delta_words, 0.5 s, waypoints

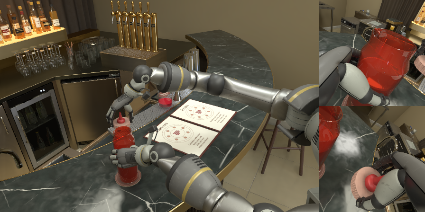R -167 523 804, 0 100 0, -96 0 -28, 60, tips 13 6 105, 18 79 105, 3 80 105, -10 75 102, -23 75 92. L -144 557 674, -20 54 82, 97 0 24, 66, tips 13 -1 105, 18 -79 105, 3 -79 105, -11 -78 102, -23 -75 91. Camera 1786, -2 50 87, 100 5 0

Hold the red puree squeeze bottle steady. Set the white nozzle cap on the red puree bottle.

R right 8 up 70 near 39 ccw 20 close 15t499520498i499488501m500493500r500497500l500501500 L right 0 close 15t500478500i500512501m500505500r500504500l500499500
